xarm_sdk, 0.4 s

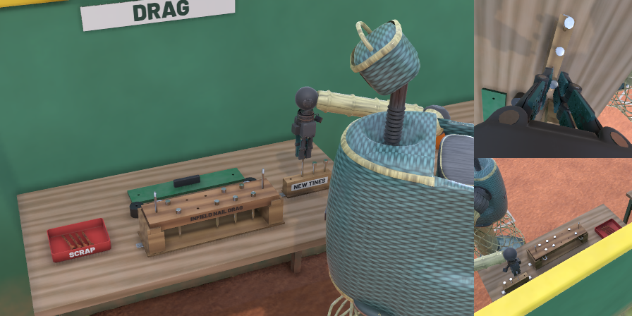R 382 -589 937, 0 1 -100, -62 78 0, 14. Camera 27 1431 2116, 25 -82 -51, -96 -29 0
arm.set_servo_cartesian([382.0, -589.1, 936.5, 179.8, 0.3, -141.5])
arm.set_gripper_position(104)

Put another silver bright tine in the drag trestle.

arm.set_servo_cartesian([397.8, -572.5, 1043.7, 179.7, 0.0, -141.5])
arm.set_gripper_position(0)
